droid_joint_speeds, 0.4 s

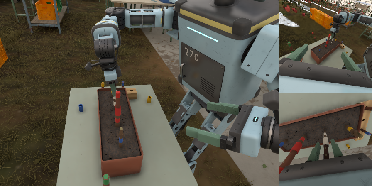R joints 103 31 -93 97 -85 86 81, 454 -123 226, -16 4 -99, -27 -96 0, 36. L joints 23 51 24 121 -66 79 -37, 397 305 419, 36 -87 -35, -92 -38 1, 110. Torso joints 472. Base. Camera 701 493 706, -43 -69 -59, -88 47 9

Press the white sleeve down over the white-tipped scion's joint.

[0.04, 0.03, 0.03, 0.11, 0.04, 0.04, 0.09, 0.67, 0.00, 0.00, 0.00, 0.00, 0.00, 0.00, 0.00, 0.00, 0.000, 0.000, 0.000, 0.000]
